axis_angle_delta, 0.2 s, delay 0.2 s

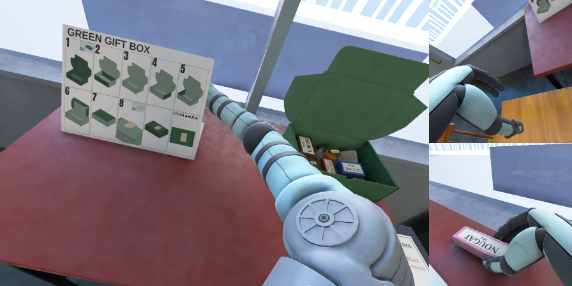R 750 -433 817, 43 59 -68, 80 -60 -1, 26, tips 13 18 104, 18 57 105, 4 56 105. L 457 359 1082, 0 0 -100, -94 35 0, 53, tips 13 -7 104, 18 -72 105, 3 -72 105. Base. Head -45 35. Camera 181 -62 1271, 42 -58 -70, -69 -71 17

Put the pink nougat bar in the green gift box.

right position: 0.0 -0.1 0.2; rotation: 0.84 0.43 0.33 0.2; gripper: 1.1; thumb: 0.0 0.9 -0.2; index: -0.1 -0.7 -0.2; middle: 0.0 -0.4 -0.1
left position: 0.0 0.0 0.0; rotation: 0.68 0.74 -0.02 0.1; gripper: 5.3; thumb: 0.0 0.0 0.0; index: 0.0 0.1 0.0; middle: 0.0 0.0 0.0
base: 0.0 0.0 0.0
